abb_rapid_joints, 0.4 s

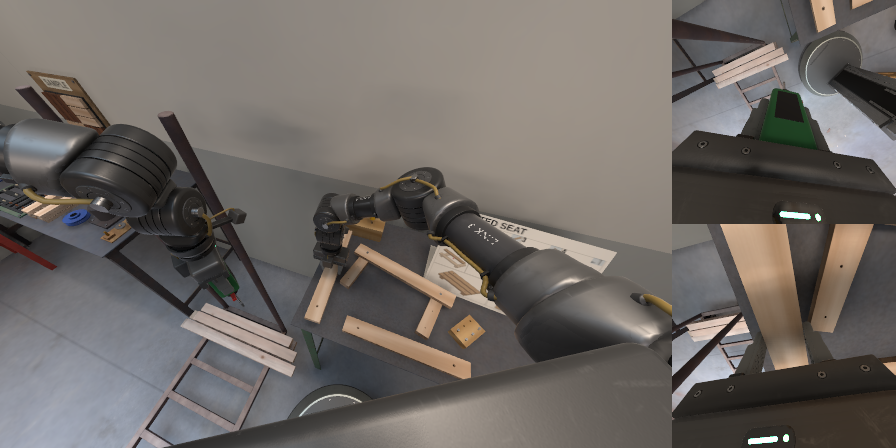R joints 77 2 -116 66 -60 -2 4, 544 -71 61, 1 0 -100, -47 -88 0, 49. L joints 114 28 -111 133 -69 9 129, 399 185 331, 0 0 -100, -90 -43 0, 42. Torso joints 896. Base. Camera 129 -13 770, 66 -12 -75, -17 -98 0
T_ROB_R: MoveAbsJ [77.0,2.0,-116.4,65.7,-60.2,-2.0,4.2], vmax, fine, tool0;
T_ROB_R: g_MoveTo 49.5;
T_ROB_L: MoveAbsJ [113.9,27.5,-110.6,133.1,-69.0,9.4,129.1], vmax, fine, tool0;
T_ROB_L: g_MoveTo 41.8;
Set_torso [896.2];
Set_base [0.0,0.0,0.0];

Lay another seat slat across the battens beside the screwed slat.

T_ROB_R: MoveAbsJ [82.8,11.2,-120.8,91.0,-57.8,-7.6,-6.6], vmax, fine, tool0;
T_ROB_R: g_MoveTo 39.5;
T_ROB_L: MoveAbsJ [114.2,27.5,-110.4,133.2,-69.1,9.7,129.3], vmax, fine, tool0;
T_ROB_L: g_MoveTo 31.7;
Set_torso [895.0];
